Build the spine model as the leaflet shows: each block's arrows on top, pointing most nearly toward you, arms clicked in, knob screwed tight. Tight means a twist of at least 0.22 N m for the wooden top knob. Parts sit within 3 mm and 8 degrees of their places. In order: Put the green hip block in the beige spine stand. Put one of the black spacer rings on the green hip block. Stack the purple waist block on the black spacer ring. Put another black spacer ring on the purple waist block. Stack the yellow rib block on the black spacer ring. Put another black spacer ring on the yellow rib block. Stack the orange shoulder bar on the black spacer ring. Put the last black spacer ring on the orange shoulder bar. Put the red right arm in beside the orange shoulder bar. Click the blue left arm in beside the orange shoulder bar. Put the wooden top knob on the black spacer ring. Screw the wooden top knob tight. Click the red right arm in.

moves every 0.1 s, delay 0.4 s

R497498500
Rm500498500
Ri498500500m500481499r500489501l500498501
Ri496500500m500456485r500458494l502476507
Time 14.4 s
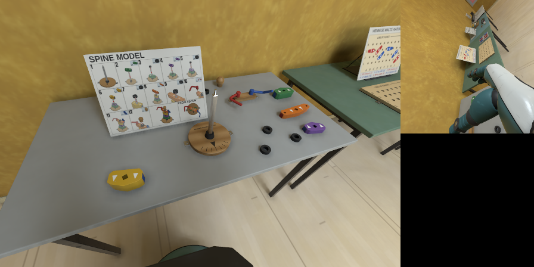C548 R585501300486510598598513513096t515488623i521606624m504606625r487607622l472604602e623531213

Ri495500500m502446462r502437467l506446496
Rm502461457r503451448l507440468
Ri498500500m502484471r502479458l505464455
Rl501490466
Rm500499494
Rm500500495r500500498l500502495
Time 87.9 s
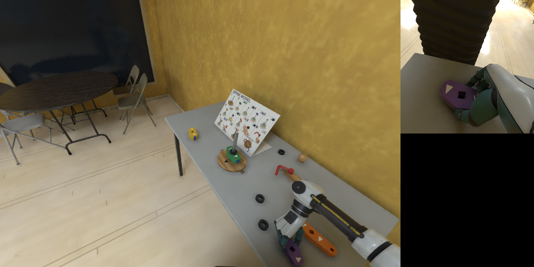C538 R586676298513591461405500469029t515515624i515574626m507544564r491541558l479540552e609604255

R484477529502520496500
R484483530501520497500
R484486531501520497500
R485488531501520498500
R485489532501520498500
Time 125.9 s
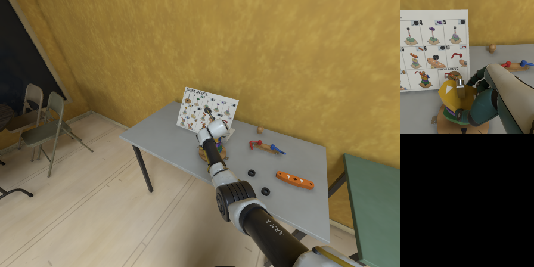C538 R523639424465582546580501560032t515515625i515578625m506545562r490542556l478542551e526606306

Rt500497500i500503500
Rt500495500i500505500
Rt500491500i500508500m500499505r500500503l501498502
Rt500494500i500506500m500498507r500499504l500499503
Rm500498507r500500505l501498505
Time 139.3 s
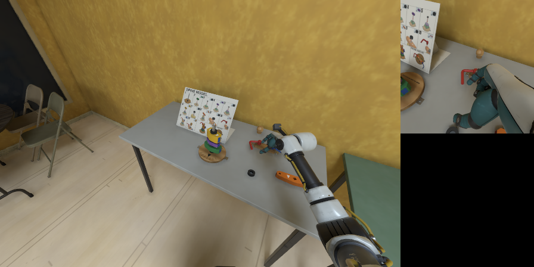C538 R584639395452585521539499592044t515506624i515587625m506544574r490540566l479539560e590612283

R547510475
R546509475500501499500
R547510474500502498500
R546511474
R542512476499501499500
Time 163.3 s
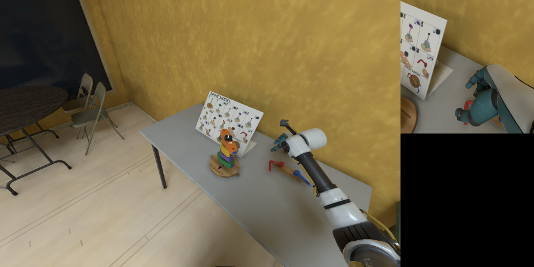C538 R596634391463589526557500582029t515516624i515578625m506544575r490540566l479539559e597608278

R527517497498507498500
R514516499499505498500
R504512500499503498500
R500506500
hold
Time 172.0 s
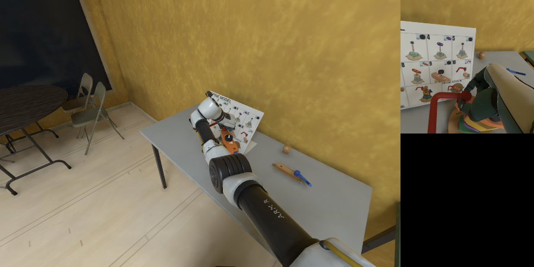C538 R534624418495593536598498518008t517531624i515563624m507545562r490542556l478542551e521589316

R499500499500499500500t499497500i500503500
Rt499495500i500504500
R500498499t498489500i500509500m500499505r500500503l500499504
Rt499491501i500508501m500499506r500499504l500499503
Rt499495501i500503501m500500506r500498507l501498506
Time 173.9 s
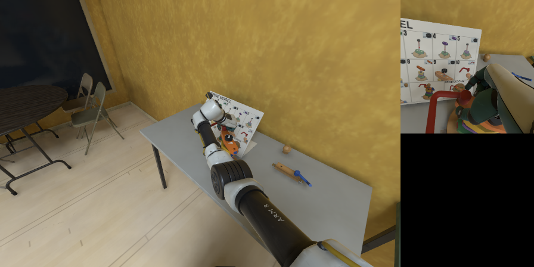C538 R534624418493593536597498525023t516520625i515573625m507543574r490540566l479539559e522592314

R506475488500499500500t499496500i499504500
R521476480500497500500i500504500
R537487475500495500500
R548499474500494500500
R551506476500494500500
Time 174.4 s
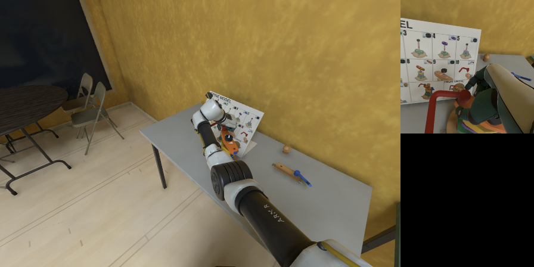C538 R534623417493593536597498525024t515520625i515573625m507543574r490540566l479539559e522593314

R551512477500494500500
R551513478500493500500
R550513479500493501500
R551513479500493500500
R551514478500493500500
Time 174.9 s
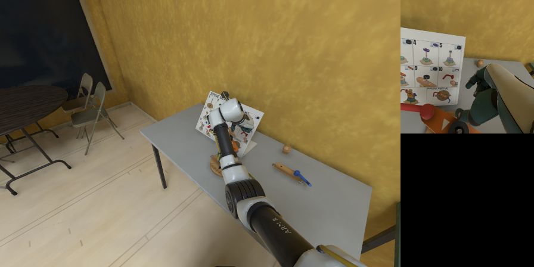C538 R552619406489593536595498533029t515516625i515577625m507543574r490540566l479539559e535608307

R551515478500494500500
R552515478500494500500
R551514478500493500500
R551514478500493501500
R550514479500493501500
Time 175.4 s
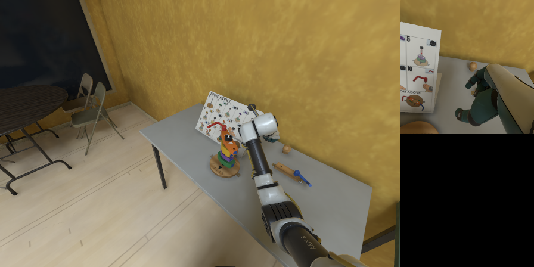C538 R578627396485593534590499544029t515516625i515577625m507543574r490540566l479539559e561618295

R551514479500494500500
R550514478500494500500
R551515478500493500500
R549515480500493500500
R545515482500494500500
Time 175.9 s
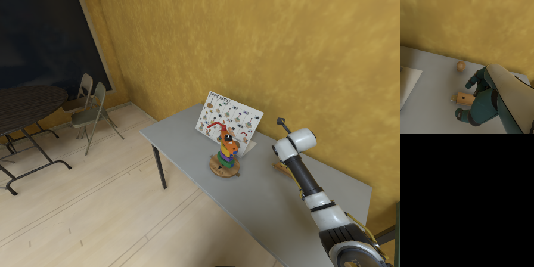C538 R604635385480593532584500554029t515516625i515577625m507543574r490540566l479539559e594612277

R537515486500495500500
R523515492500496500500
R511514497
R502509499500499500500
hold
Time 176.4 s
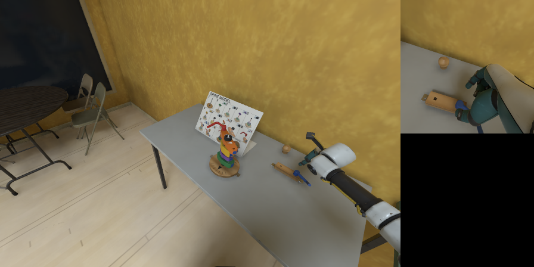C538 R629644376476593529577500564029t515516625i515577625m507543574r490540566l479539559e614592264

R499499499
hold
hold
R496511503500499500500t500505500i500497500
R493525507500497500500t501515497i501488498m500500498r500500498l500500498
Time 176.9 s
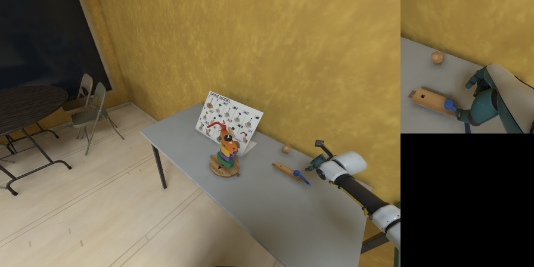C538 R636650374475593528574500567029t515516625i515577625m507543574r490540566l479539559e614593264

R490535510500497500500t500507499i500495499m500501500r500500499l500499500
R490535511500498499500t500498500i500501500r500500501l500500501
R489532509i499505501r500500501l500500501
R491524507t500503501i500497501
R494513503t500511500i500490500
Rt500512500i500489500
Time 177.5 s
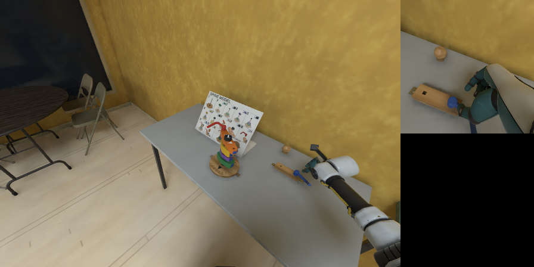C538 R634659376474593527572500569015t515526623i516569624m507543573r490540565l479539558e607603268

Rt500502500i500496500
R500498499t501510497i501492497m500499499r500500499l500500499
Rt503524491i504478491m500500497r500500497l500500497
Rt504536483i506468484l501500497
Rm500500497r500500497
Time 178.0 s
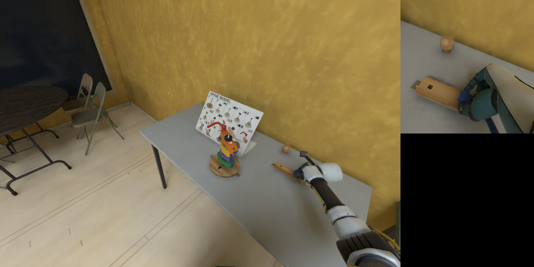C538 R631670379474593527572500569011t515529625i515565625m507544574r490540566l479539560e597611274

R499490499t504537483i506467484m500500497r500500497l501501498
R499478500m500500497r500500497l501501498
R492466500500502500500i506466483m500500497r500500497l500500498
R480459499500505500500m500500497r500500497l500500498
R467459499500507500500
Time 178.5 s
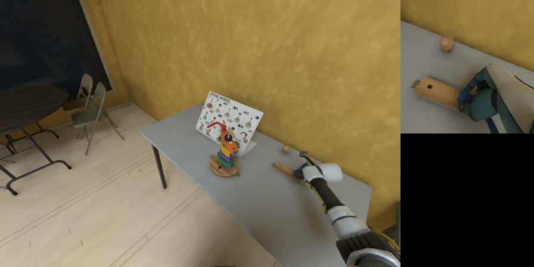C538 R631670379474593527572500569008t515531624i516563624m507544571r490540563l479539557e597611274

R457463500500508500500m500500497r500501498l500501498
R451467501500509500500
R449471501500509500500
R448473501500509500500t505536483m500501498r499501499l500501499
R448474501500509500500
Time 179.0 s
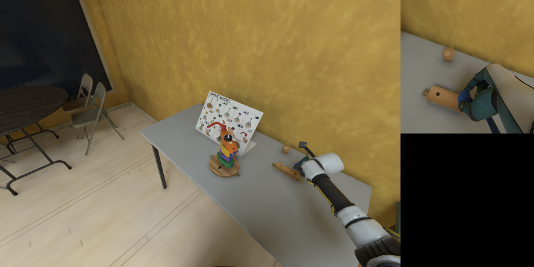C538 R624655379476593528576500565008t515531624i516563625m507544566r490540559l479540553e603607269

R447474501499509500500
R447474502499509500500r500501499
R446474502499509500500
R446474501499509500500
R446474501500509500500
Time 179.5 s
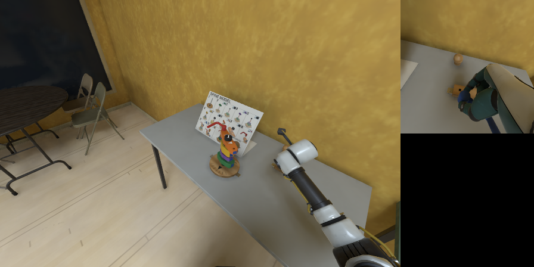C538 R600641380482593533585499552008t515531624i516563625m507545563r490541557l478541551e593616272

R446474501500509500500
R446474501499509500500
R447474501499509500500
R450476501500508500500
R455479500500507500500t505533485i505469485r500501499
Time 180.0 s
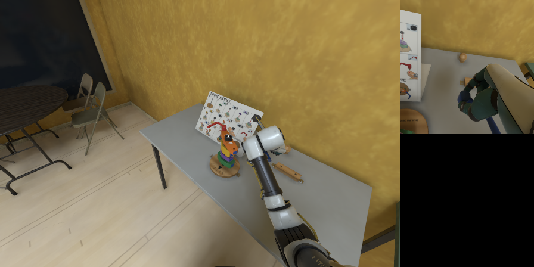C538 R575628381487593535593499538008t515531624i516563625m507545562r490542556l478542551e562625285

R463484500500506500500t504526490i503476490l500501499
R471491500500505500500t503518494i502484494m500500499
R481496499500504500500
R491498499t502517495i502485495
Ri503484495m500500501
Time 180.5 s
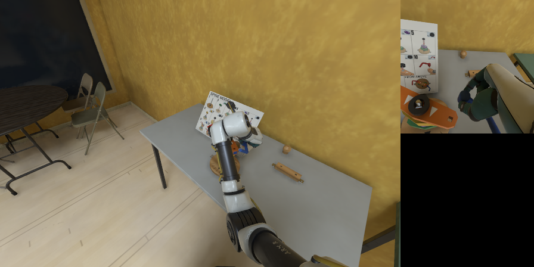C538 R550617382492593536597499523008t515531624i516563625m507545562r490542556l478542551e531620294

hold
hold
R499502498499497499500
R500507498498494498500
R500510498
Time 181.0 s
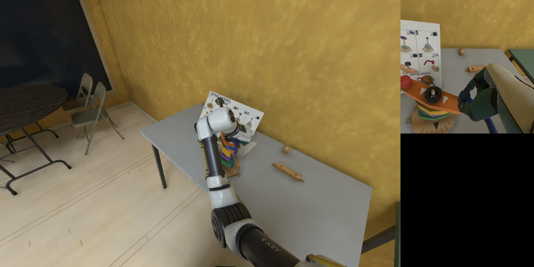C538 R542615382495593536598499518009t516531624i515564625m507545562r490543555l478542550e523617295

R500510498
R500508498
R499506499
R499504499
R499504499
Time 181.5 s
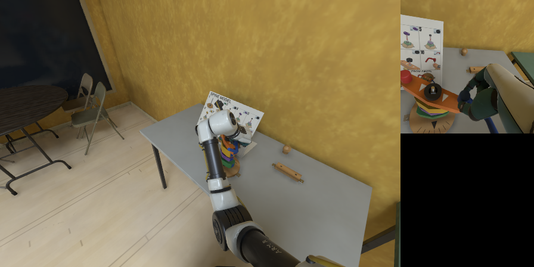C538 R542618382494594534597498523009t516531624i516564625m507545562r490543555l478542550e524619294

hold
R499501499
Rt502521492i502481493l500499501
Rt502524490i503477491
Rt503528489i505474489
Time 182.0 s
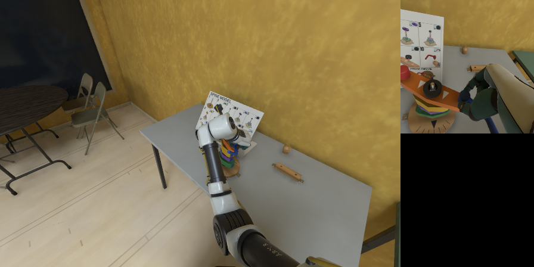C538 R542621382494594534597498523009t516531624i516564625m507545562r490543555l478542550e524620292

R500501499t503532485i506469485
R500504498t504535483i507466483
R500507498i507466483
R499509499
R500510500
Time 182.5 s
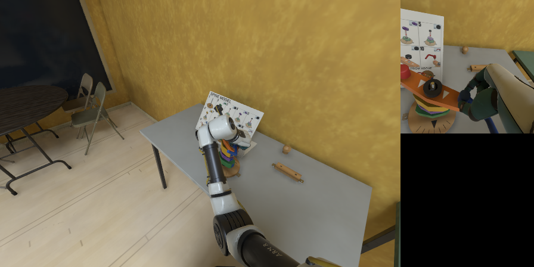C538 R542622382494594534597498523008t516531624i515564625m507545562r490543555l478542551e524620292

R500511499
R500514499
R500516500
R500516501
hold
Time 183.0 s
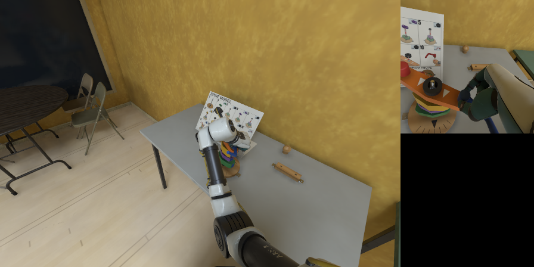C538 R542624382494594535597498523008t517532624i515563624m507545562r490543555l478542551e525621291

R500509501
R500504501
R501500501
R501495501
R500494500
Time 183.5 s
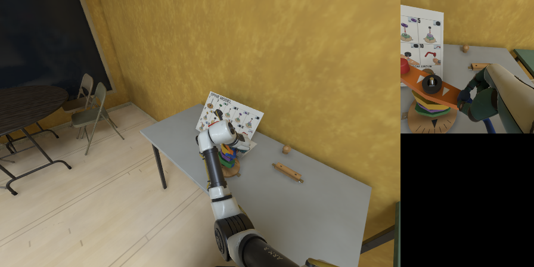C538 R542626383494593536597497523008t518531624i515562624m507545562r490543555l478542551e525622291

hold
R499496499t502530488i505473489l501501499
Rt502522492i504480493m500500499r500501499
Rt501516495i502485495
Rt501512497i502488497
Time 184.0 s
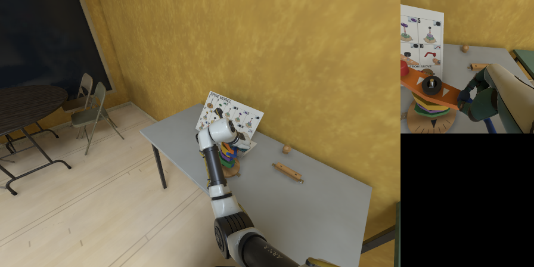C538 R542625382494594534597498523008t517531624i515563624m507545562r490543555l478542551e525621291

R499498499500499500500t500505499i500496499m500500501r500499500
Rt500499500i500501500m500500501
R499499498500499500500t500497500i500503500
Rt500492500i500506500m500500501r500500501l500499501
R499499499t500490500i500510500m500499505r500499504l500499503
Rt499493500i499506500m500498507r500498507l501497504
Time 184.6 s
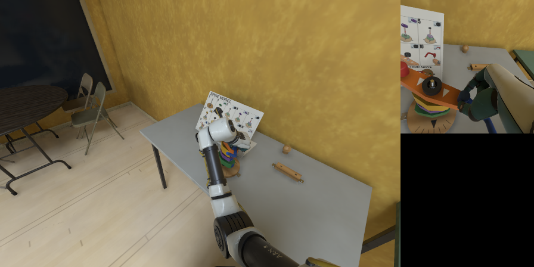C538 R542624382494594534597498523010t516530624i516564625m507545562r490544555l478543550e524621291

Rt499498500i500502500m499498508r500499505l500499504
Rm499500506l500499502
Rm500501504r500500502l500500502
hold
Rr500500502l500500502
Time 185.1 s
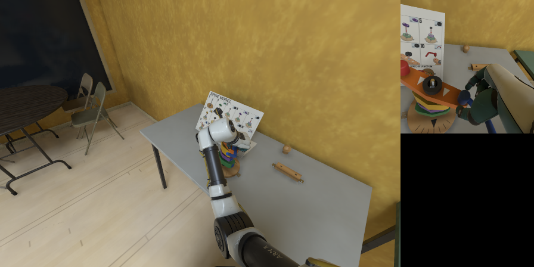C538 R542625382494594534597498524024t516520624i515574625m507544567r490542559l478541553e524621291

Rr500500502
Rl500500502
R500492496t500499500i500501500r500500502
R501482492r500499502l501499502
R508472490502498501500t500487500i500512500l501500501
R521468489504494502500t500485500i500514500l501500501
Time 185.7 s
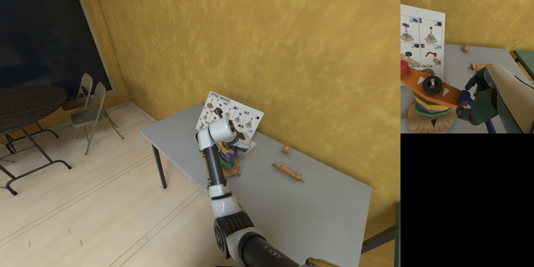C538 R542625382494594534597498524024t515520624i515573625m507544574r490541564l478540557e524621291

R536471490507490503500
R546476492508488503500t500495500
R547480495508488503500
R544483496508488504500
R540486496507489504500
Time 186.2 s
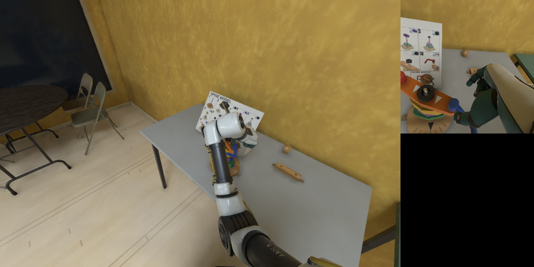C538 R548614378490592537596499529042t515508624i515586625m507544574r490540566l479539559e528621292

R535488497506490504500
R531489497505492503500
R525491497504493503500
R518493498503495503500
R509495499502497502500
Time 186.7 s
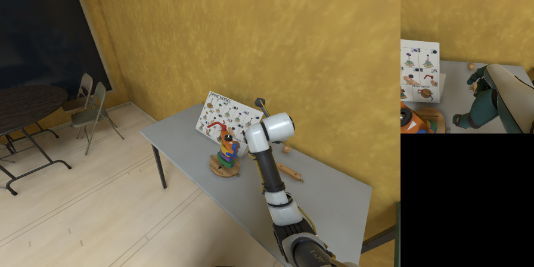C538 R569606377476586546588499548046t515505625i515588625m507544574r490540566l479539560e565623287

hold
hold
hold
hold
hold
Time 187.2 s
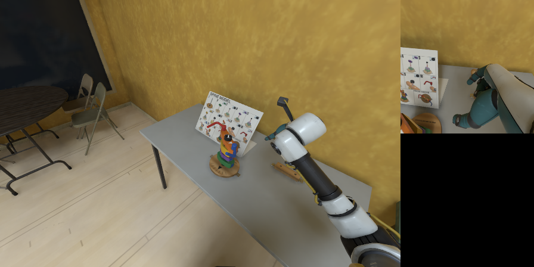C538 R579603376468582548583500555046t515505625i515588625m507544574r490540566l479539560e599607276

hold
R499499501
R499499501
hold
hold
hold
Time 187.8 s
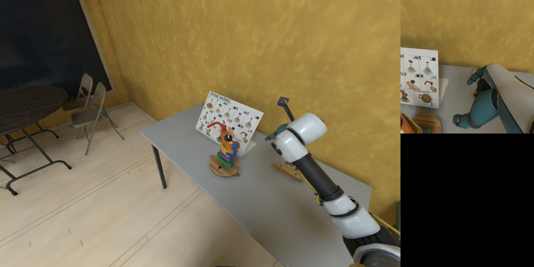C538 R579603377468582548583500556046t515505625i515588625m507544574r490540566l479539560e600606275

B505498500
B513494500
B523490500
B532486501
B539483501
B543481501
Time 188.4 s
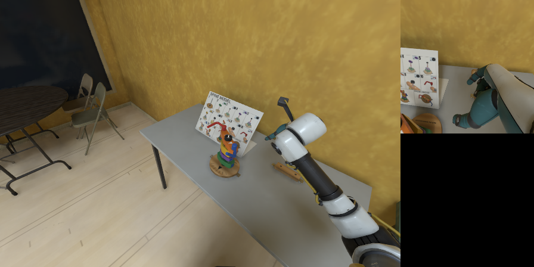C538 R579603377468582548583500555046t515505625i515588625m507544574r490540566l479539560e600607277

B545480501
B544481501
B540482500
B534485500
B526489501
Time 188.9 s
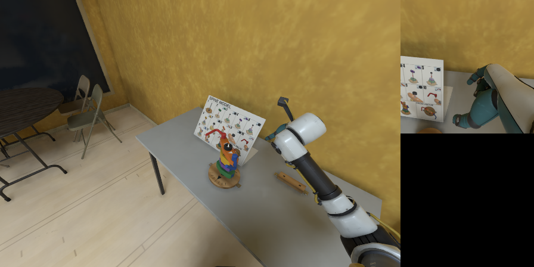C538 R579603377468582548583500555046t515505625i515588625m507544574r490540566l479539560e600607276

B516493501
hold
hold
hold
hold
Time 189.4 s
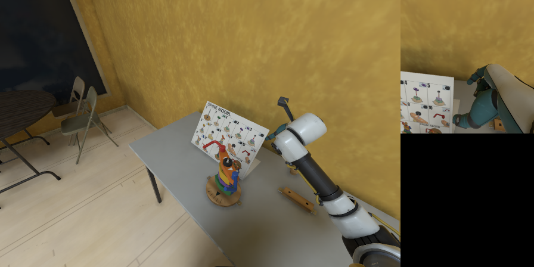C539 R579604376468582547583500555046t515505625i515588625m507544574r490540566l479539560e600606274

hold
hold
hold
hold
hold
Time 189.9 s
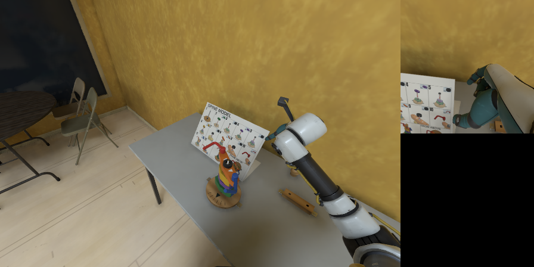C538 R579603377468582548583500556046t515505625i515588625m507544574r490540566l479539560e600607277

R508505501498498498500
R519514503495496496500
R530522505492495494500
R535527506491494493500
R538530507490493492500
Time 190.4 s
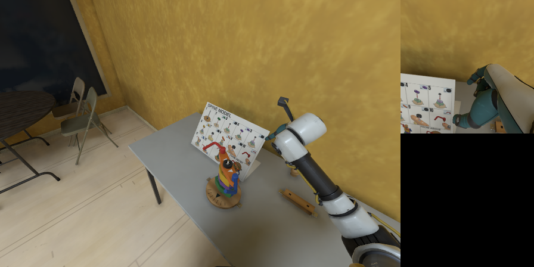C538 R579603377468582548583500555046t515505625i515588625m507544574r490540566l479539560e600607276

R539530506490492492500
R539530506490492492500
R540531506491492491500
R539532507491493490500
R538532506491493490500
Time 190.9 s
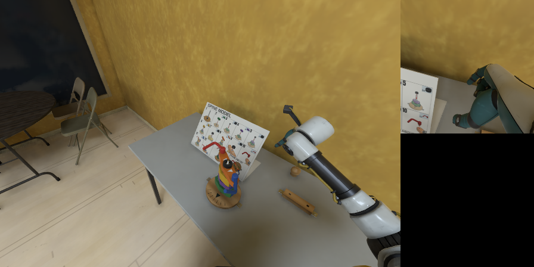C538 R594615379473590533578500563046t515505625i515588625m507544574r490540566l479539560e608599272

R537532506492493490500
R536532506492493489500
R531530505493493490500
R524527504494494492500
R515522502496496493500
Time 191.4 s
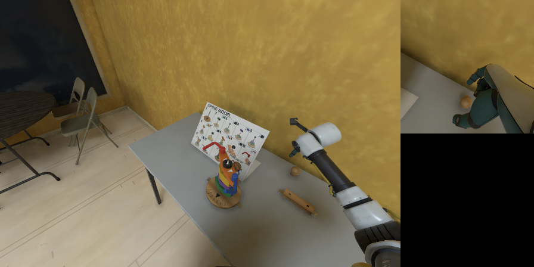C538 R615632382484598514568501573046t515505625i515588625m507544574r490540566l479539560e603602276

R507517501497497494500
R501509500
hold
hold
hold
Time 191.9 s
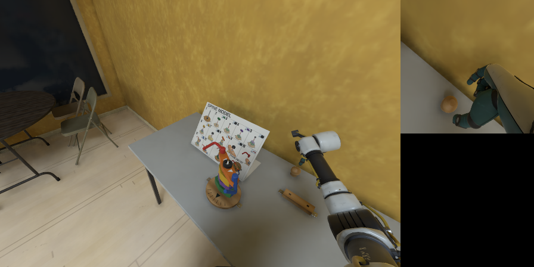C538 R631648384497600501560501580046t515505625i515588625m507544574r490540566l479539560e594605285

hold
hold
R499497498
hold
R499497498
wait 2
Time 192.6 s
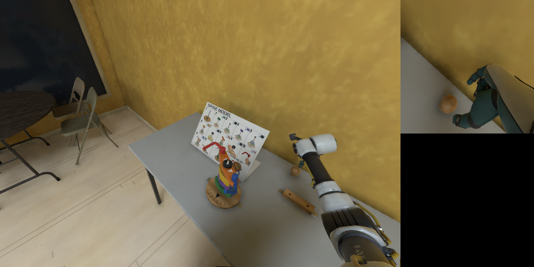C538 R631651384500600500558500581046t515505625i515588625m507544574r490540566l479539560e592606286

hold
Rt500498500i501503501m499500505
Rt500493500i503509501m498505523
Rt500487500i506514500m498528544
Rt500486499i504512499m501551543
Rt500491498i503506498m504551525
Ri503503499m500532505
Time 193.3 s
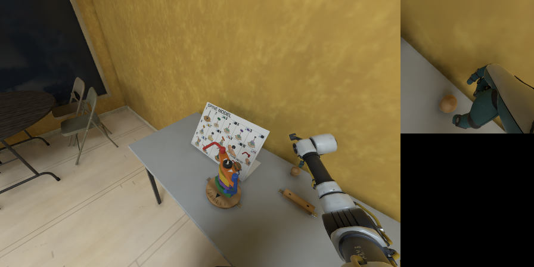C538 R631650384500600500558500581049t515504625i516590626m506544578r490540566l479539560e593606286

Rm500517499
Rm499508500
hold
hold
hold
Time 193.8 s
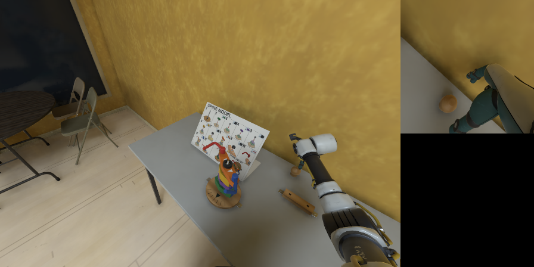C538 R631650384500600500558500581096t515488623i523603625m507600625r490540566l479539560e593606286

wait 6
R499512499t500506502i500497501m500497500
R500526499500499500500t500517502i500488501m500488500
R499537499t500516501
R499536500501499500500i500491499m500488500
R498533499t500506499i500492499m500489500
R499525499t500509500i500490500m500488500
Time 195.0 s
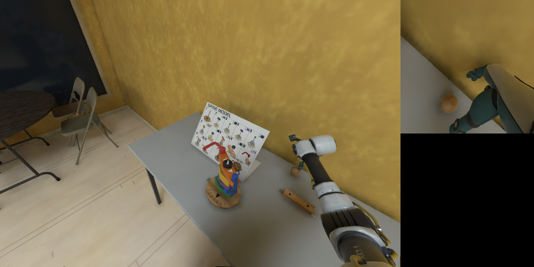C538 R631654384500600500558500581096t515491624i523602626m506604625r490540566l479539560e592607286

R499514498t500513500i500488500m500488500
R499504498500501500500t500512500i500488500m500488500
Rt500510500i500488500m500488500
Rt500499500i500499500m500499500
R499498498t500504499i500499499m500499499r500500498l500500499
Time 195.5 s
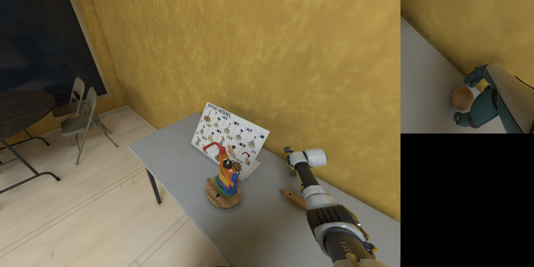C538 R631671384499600500557500582058t515511624i523583626m506584625r490540566l479539560e585609290

Rt501511498i500497499m500497498r500500497l500500497
Rt501513498i499494499m500494498
R499491499r500500497l501500497
R499478499t501513498i499492499m500492499r500500497
R496466498501498501500i500491499l500500498
R490460496503492503500m500492498r499500497l500500498
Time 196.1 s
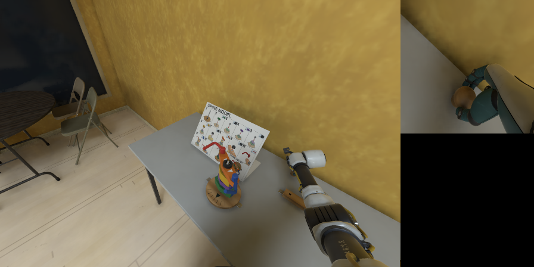C538 R631671384499600500558500581040t515520624i524574625m506575625r491540565l479540558e584610291

R484459495504487506500l500500498
R478459495504484508500t501514497i499493499r500501497l500501498
R473460495504483510500
R471462495504483510500
R470464495503483510500r500501498l500501499
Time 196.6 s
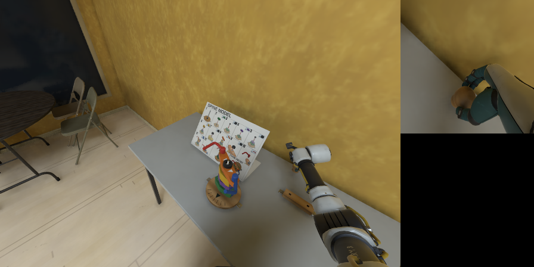C538 R630661384498600502555500584038t515520624i524573625m507573625r490540561l479540554e591609285

R469465496503483510500
R469465496502482510500
R469465496501483510500r499501499l500501499
R469465496501483511500
R469465496501483511500
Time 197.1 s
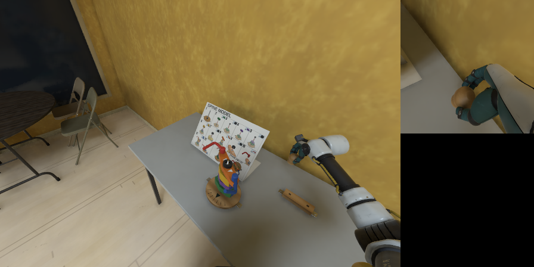C538 R616643382482598506529500596038t515520624i524573626m507573625r490541557l479541552e605599276

R470465496500483511500
R469465497499483510500
R469466497499483510500
R469467497498483510500
R471469497498484509500
